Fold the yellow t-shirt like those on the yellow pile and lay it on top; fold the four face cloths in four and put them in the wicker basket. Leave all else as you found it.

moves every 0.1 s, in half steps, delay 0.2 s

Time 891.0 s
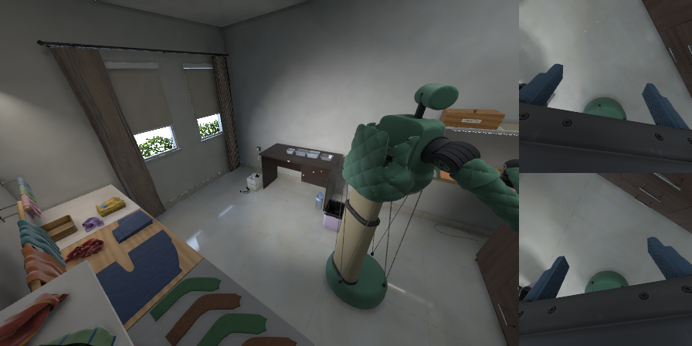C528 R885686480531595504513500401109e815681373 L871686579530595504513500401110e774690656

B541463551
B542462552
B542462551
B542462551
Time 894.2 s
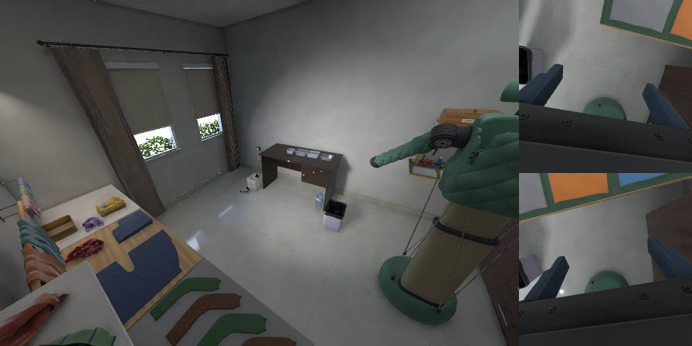C528 R971686583518595525581500441109e999681459 L890686642518595525581500441110e767690624

R482518515496480498500 L503520504500520504500e489478517
R481520517497478496489 L503522504500522504495
R479522518496478495500 L502524501503526504500
R476524519495476497495 L503526499503528504494
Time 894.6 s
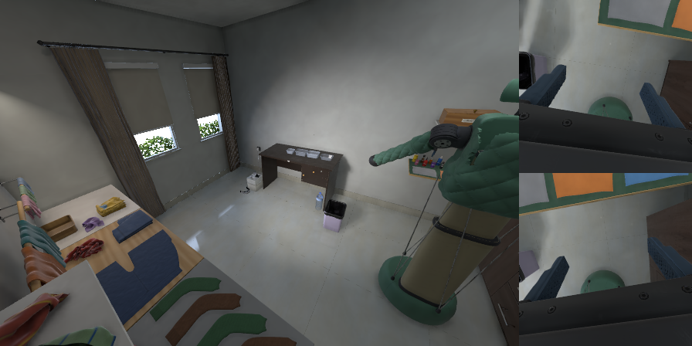C528 R969688585517595525586499448105e999681460 L890689642518595524575502434102e765687626

R472524521495472497500 L503528499503530506500
R474526522496470495494 L503530499503532506493
R474528522496470495500 L504530502503534506500
R471528523495470497493 L505532503502536505493
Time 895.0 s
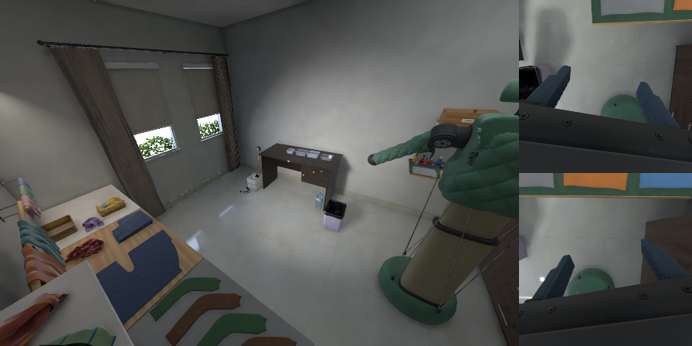C528 R963694590515596525594494467087e999681465 L891695643519596521558506419084e761684628

R470530525495468497500 L505532503501536507500
R472532526496466495494 L504534502502536508493
R470532525496464495500 L504534500503538506500
R470532525495466497493 L504536500503538506493
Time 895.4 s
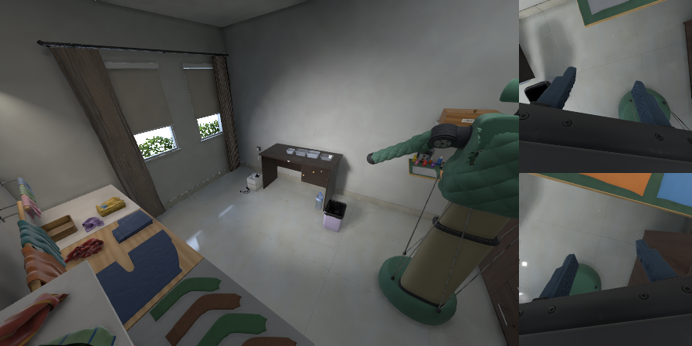C528 R959700594512596524599491486080e998682469 L892702644520596518539509408077e760682629

R469532527493466496500 L505536503503538506500
R469532527494466494493 L506534501502538508493
R469532527496464495500 L504534502502538508500
R469534527495464497494 L504534500503536506493
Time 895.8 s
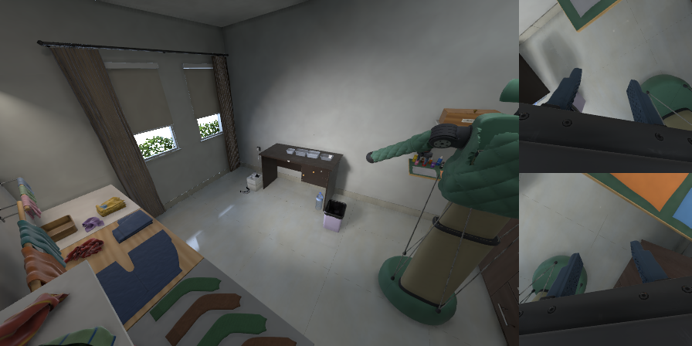C528 R952709601509597522598488514060e997682477 L893711645519597515508513401056e759680630

R470534525493466496500 L504534502503536506500
R470530525494466494494 L504532500503536506494
R471528523496468495500 L504530500503534506500
R474530522495468497494 L504530502503532506495
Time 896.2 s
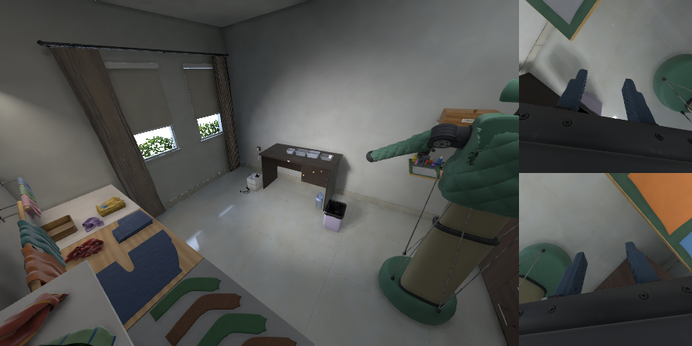C528 R946716607507598520591486539048e995682484 L894718645517598512481515403043e760678632

R474530522495468497500 L504528500502530505500
R474528522495470497496 L504526500502530505495
R476526519497472496500 L504524500502528505500
R479522518497474496495 L504522500502524505497
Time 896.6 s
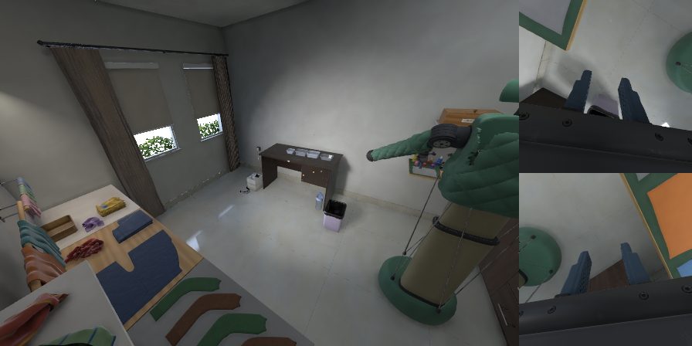C528 R941722612505598518581485557042e994682489 L895725646515598510461515409038e761677633

R481520515497476496500 L503520499502520505500
R482520515496478498497 L503514499503518504500
R483518514496480498500 L501506498502512501500
R487514511496484498500
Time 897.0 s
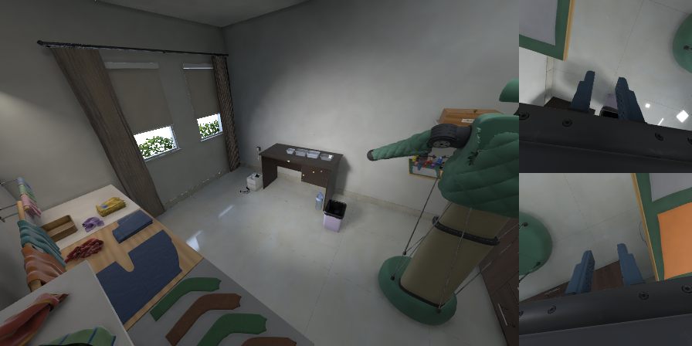C528 R936728616505599516568485572033e992681495 L896730647513599508445514417030e762677634

R494506503498490499500 L499498497
hold
hold
hold
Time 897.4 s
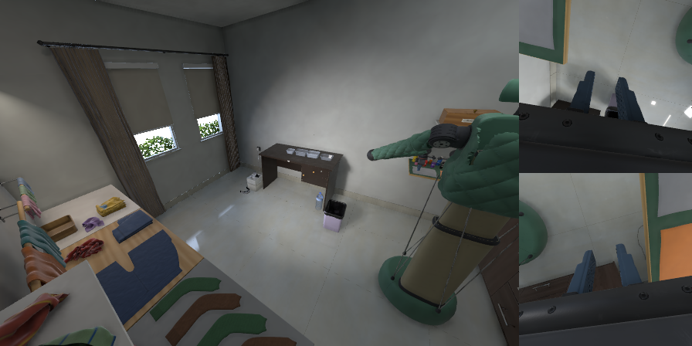C528 R933731619504599514559486580030e990681499 L896731647513599508441514421030e762676634

R499498497
hold
L502498496
hold
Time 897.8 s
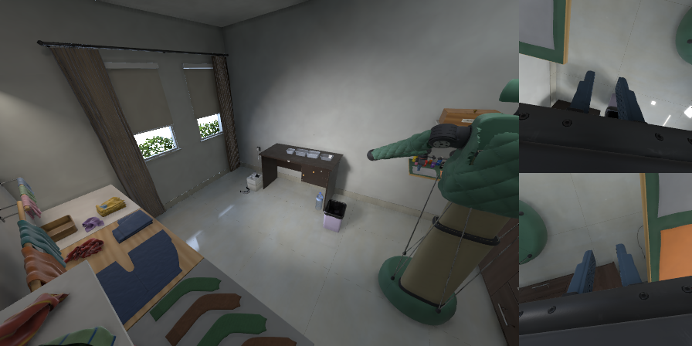C528 R933731619504599514559486580030e990681499 L896731647513599508441514421030e762676634

L502496496
hold
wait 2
B502500500
B506500500
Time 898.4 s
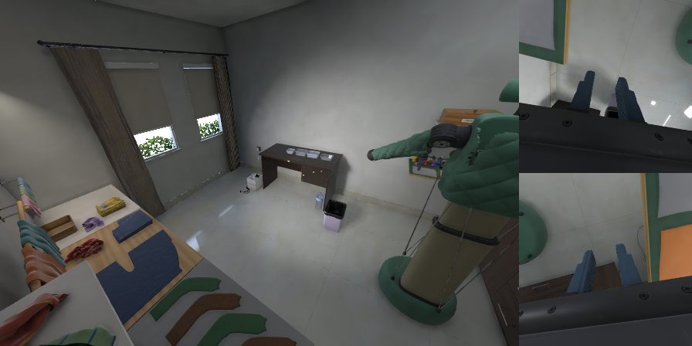C528 R933731619504599514559486580030e990681499 L896731647513599508441514421030e763677634

B510500500
B514500499
B518500499
B521500499
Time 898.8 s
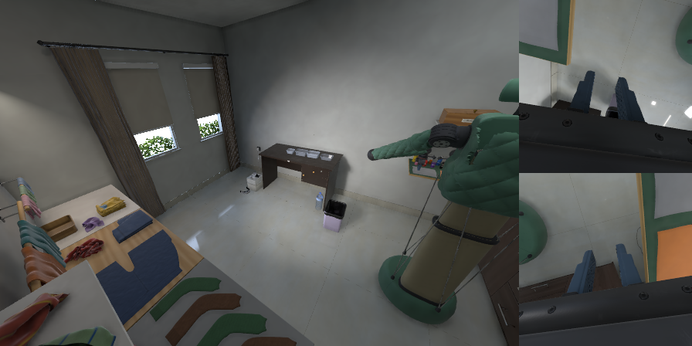C528 R935731621504599514559486580030e992681501 L898731649513599508441514421030e764677636

B525500499
B527500499
B530500499
B531500498
